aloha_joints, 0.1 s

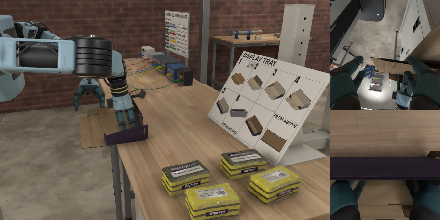R joints 89 25 -108 101 -102 71 -10, 452 -47 17, 13 0 -99, -2 -100 -1, 95, tips 18 -56 131, 19 56 131, -19 57 131, -19 -55 131. L joints 78 80 -107 119 -56 50 17, 336 182 32, -11 -70 -70, 99 -2 -14, 91, tips 19 54 131, 19 -53 131, -19 -53 131, -19 53 131. Torso joints 783. Base. Camera 277 -1018 460, 30 89 -36, 95 -32 -1
[1.361, 1.402, -1.865, 2.081, -0.983, 0.868, 0.293, 0.81, 0.019, 0.054, 0.131, 0.019, -0.053, 0.131, -0.019, -0.053, 0.131, -0.019, 0.053, 0.131, 1.562, 0.428, -1.882, 1.759, -1.774, 1.231, -0.167, 0.85, 0.018, -0.056, 0.131, 0.019, 0.056, 0.131, -0.019, 0.057, 0.131, -0.019, -0.055, 0.131, 0.783, 0.000, 0.000, 0.000]

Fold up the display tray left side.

[1.390, 1.373, -1.837, 2.080, -0.977, 0.893, 0.343, 0.80, 0.018, 0.053, 0.131, 0.019, -0.053, 0.131, -0.019, -0.053, 0.131, -0.019, 0.053, 0.131, 1.552, 0.423, -1.893, 1.754, -1.796, 1.218, -0.156, 0.85, 0.018, -0.056, 0.131, 0.019, 0.056, 0.131, -0.019, 0.050, 0.133, -0.019, -0.056, 0.131, 0.782, 0.000, 0.000, 0.000]
